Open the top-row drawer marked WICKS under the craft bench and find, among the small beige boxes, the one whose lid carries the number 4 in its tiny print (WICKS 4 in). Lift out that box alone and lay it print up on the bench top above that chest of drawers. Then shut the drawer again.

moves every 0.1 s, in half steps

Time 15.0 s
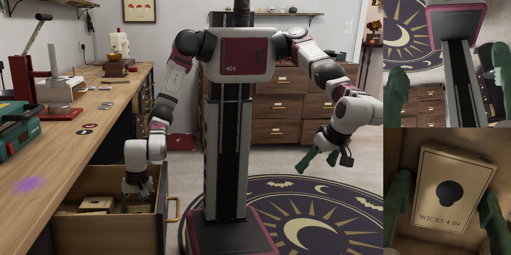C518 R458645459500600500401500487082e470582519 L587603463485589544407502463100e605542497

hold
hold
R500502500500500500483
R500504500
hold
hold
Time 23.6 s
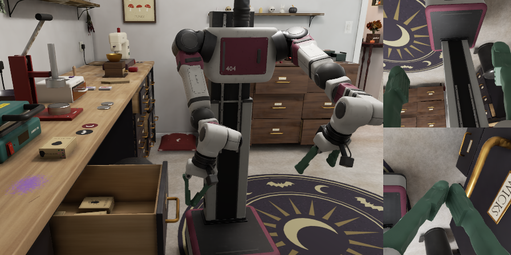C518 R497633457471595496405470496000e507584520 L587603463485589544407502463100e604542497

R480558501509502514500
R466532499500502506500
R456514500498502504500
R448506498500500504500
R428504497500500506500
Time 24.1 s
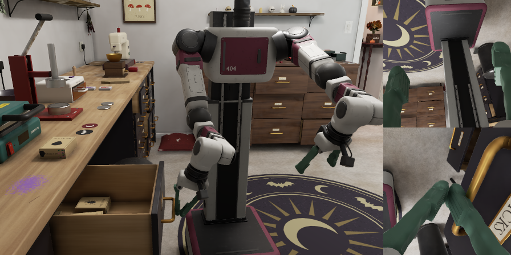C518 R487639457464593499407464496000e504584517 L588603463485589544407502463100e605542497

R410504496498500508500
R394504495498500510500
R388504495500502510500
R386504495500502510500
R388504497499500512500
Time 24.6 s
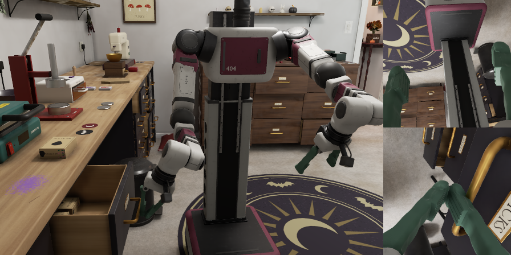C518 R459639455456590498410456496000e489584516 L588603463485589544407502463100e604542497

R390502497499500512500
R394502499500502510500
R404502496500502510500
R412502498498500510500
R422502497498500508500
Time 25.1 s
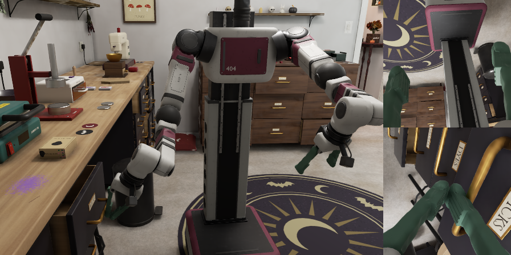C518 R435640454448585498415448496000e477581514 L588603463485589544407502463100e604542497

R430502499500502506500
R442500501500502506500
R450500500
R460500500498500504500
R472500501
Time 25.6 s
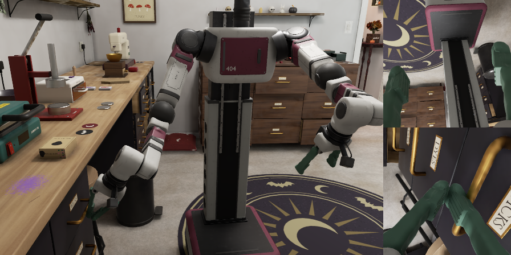C518 R423640454445583498417445496000e472576510 L588603463485589544407502463100e605542497

R482500501
hold
R486500501500502502500
hold
R488500501
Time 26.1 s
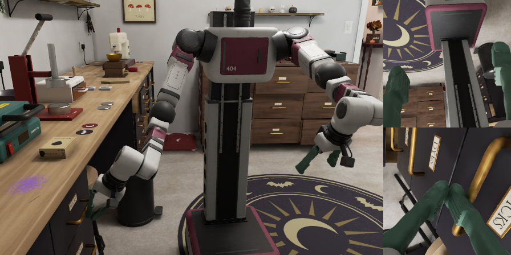C518 R422640454444583498417444496000e472576509 L588603463485589544407502463100e605542497

R486500503
hold
hold
R516482501500500500540
R546462504500502500540
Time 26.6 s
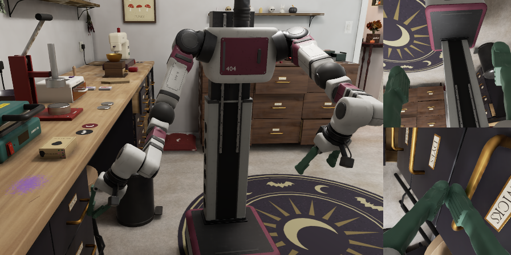C518 R425637454444583498417444496000e472577511 L587603463485589544407502463100e604542497

R570454505500502500540
R578452503500500500540
R578456501500500500540
R568462501502500500540
R554468502502500500540
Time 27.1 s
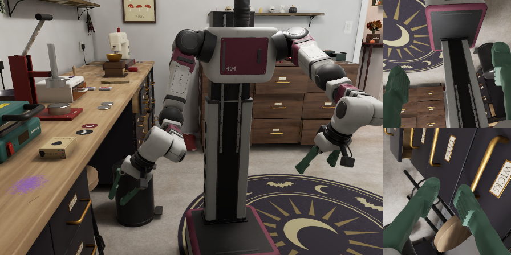C518 R444625455444583497417444496025e479583517 L588603463485589544407502463100e605543498

R540476502500502498540
R522488503500502498540
R506498502500500500532
R498502502
hold
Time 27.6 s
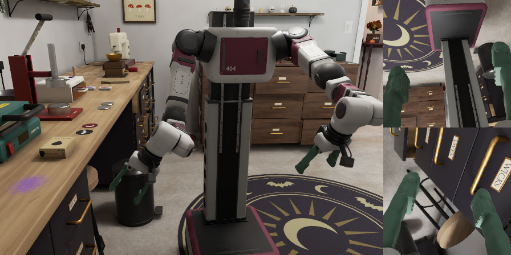C518 R448622455444583497417444497069e482584517 L588603463485589544407502463100e605542497

hold
R500502500
hold
hold
hold
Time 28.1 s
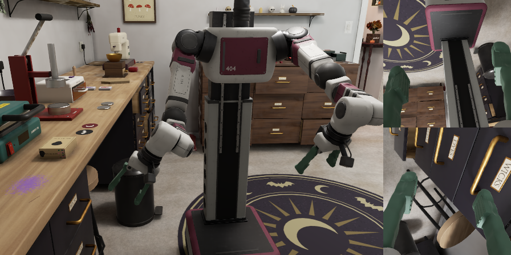C518 R448622455444583497417444497070e482583517 L587603463485589544407502463100e605542497

hold
hold
hold
hold
hold
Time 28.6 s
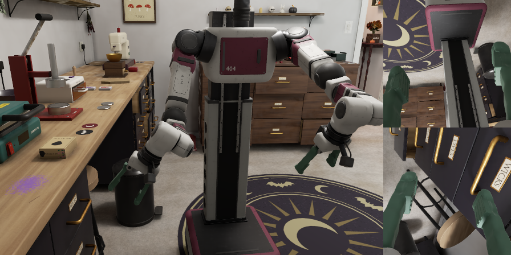C518 R448622455444583497417444497070e482583517 L587603463485589544407502463100e604542497

done
